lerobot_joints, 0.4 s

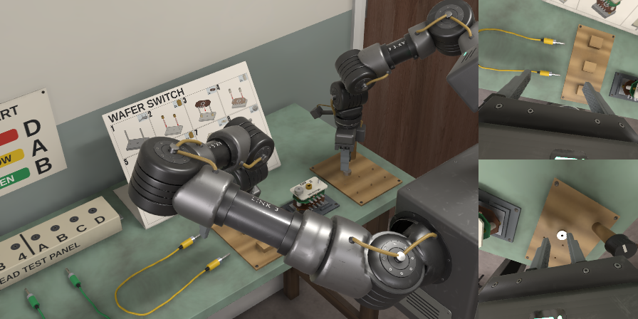R joints 109 12 -126 86 -59 21 -56, 580 -152 54, -1 0 -100, 63 -78 -1, 32. L joints 119 40 -119 127 -68 -12 -5, 520 272 130, 41 1 -91, 3 -100 0, 100. Torso joints 669. Base. Camera -419 842 1120, 67 -44 -60, -58 -81 -6
{"right_j1.pos": 108.7, "right_j2.pos": 12.1, "right_j3.pos": -126.5, "right_j4.pos": 85.8, "right_j5.pos": -58.8, "right_j6.pos": 20.9, "right_j7.pos": -55.6, "right_grip.pos": 29, "left_j1.pos": 118.5, "left_j2.pos": 39.7, "left_j3.pos": -118.6, "left_j4.pos": 126.6, "left_j5.pos": -67.7, "left_j6.pos": -12.3, "left_j7.pos": -5.0, "left_grip.pos": 91, "t1.pos": 669.3, "forward.pos": 0.0, "left.pos": 0.0, "turn_left.pos": 0.0}

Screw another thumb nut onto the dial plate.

{"right_j1.pos": 108.0, "right_j2.pos": 13.0, "right_j3.pos": -127.0, "right_j4.pos": 86.1, "right_j5.pos": -58.2, "right_j6.pos": 19.7, "right_j7.pos": -56.9, "right_grip.pos": 29, "left_j1.pos": 118.6, "left_j2.pos": 39.6, "left_j3.pos": -118.6, "left_j4.pos": 126.6, "left_j5.pos": -67.7, "left_j6.pos": -12.3, "left_j7.pos": -4.9, "left_grip.pos": 91, "t1.pos": 669.2, "forward.pos": -0.1, "left.pos": 0.0, "turn_left.pos": 0.0}
